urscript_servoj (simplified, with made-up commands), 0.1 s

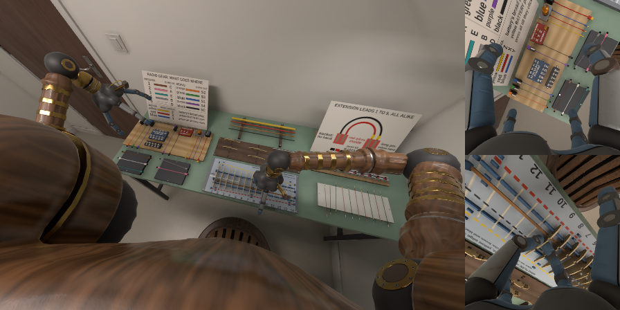R joints 39 73 -121 131 56 -79 9, 394 -69 851, -1 2 -100, -2 100 2, 1, tips 0 -10 180, 132 0 168, 0 11 180, -132 0 168. L joints 95 59 -67 103 79 -104 70, 520 633 1063, 21 -27 -94, -37 -91 18, 195, tips 0 110 179, 110 0 179, 0 -110 179, -110 0 179. Torso joints 406. Base. Camera 100 20 1634, 48 13 -87, 25 -97 0
right: servoj([0.6887, 1.2655, -2.1140, 2.2899, 0.9781, -1.3719, 0.1484])
right: rq_move(253)
right: set_thumb([0.000, -0.010, 0.180])
right: set_index([0.132, 0.000, 0.168])
right: set_middle([0.000, 0.011, 0.180])
right: set_ring([-0.132, 0.000, 0.168])
left: servoj([1.6597, 1.0284, -1.1693, 1.7934, 1.3756, -1.8230, 1.2242])
left: rq_move(0)
left: set_thumb([0.000, 0.110, 0.179])
left: set_index([0.110, 0.000, 0.179])
left: set_middle([0.000, -0.110, 0.179])
left: set_ring([-0.110, 0.000, 0.179])
set_torso([0.406])
set_base([0.000, 0.000, 0.0000])

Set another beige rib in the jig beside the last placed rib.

right: rq_move(246)
right: set_thumb([0.000, -0.013, 0.180])
right: set_index([0.133, 0.000, 0.168])
right: set_middle([0.000, 0.014, 0.180])
